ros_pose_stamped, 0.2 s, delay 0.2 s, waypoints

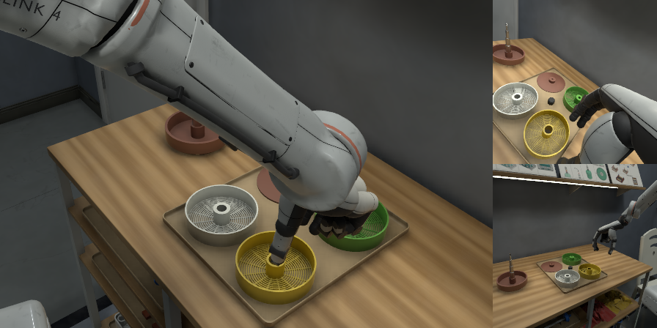R 556 143 909, -14 15 -98, 86 50 -4, 72, tips 22 18 177, 33 113 178, 9 110 178, -14 57 94, -30 56 85. Camera 225 -346 1499, 35 71 -61, 91 -42 3
pose: {position: {x: 0.5561, y: 0.1425, z: 0.9093}, orientation: {x: -0.498, y: -0.861, z: -0.031, w: 0.098}}
gripper: {position: 0.0716}
thumb: {thumb_x: 0.0216, thumb_y: 0.0185, thumb_z: 0.1768}
index: {index_x: 0.0334, index_y: 0.1126, index_z: 0.1783}
middle: {middle_x: 0.0087, middle_y: 0.1101, middle_z: 0.1780}
ring: {ring_x: -0.0141, ring_y: 0.0571, ring_z: 0.0942}
little: {little_x: -0.0301, little_y: 0.0558, little_z: 0.0851}

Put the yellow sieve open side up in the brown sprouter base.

pose: {position: {x: 0.5661, y: 0.1981, z: 0.8482}, orientation: {x: -0.380, y: -0.912, z: -0.056, w: 0.146}}
gripper: {position: 0.0514}
thumb: {thumb_x: 0.0215, thumb_y: 0.0313, thumb_z: 0.1759}
index: {index_x: 0.0334, index_y: 0.1003, index_z: 0.1773}
middle: {middle_x: 0.0087, middle_y: 0.0990, middle_z: 0.1770}
ring: {ring_x: -0.0141, ring_y: 0.0571, ring_z: 0.0922}
little: {little_x: -0.0301, little_y: 0.0558, little_z: 0.0830}
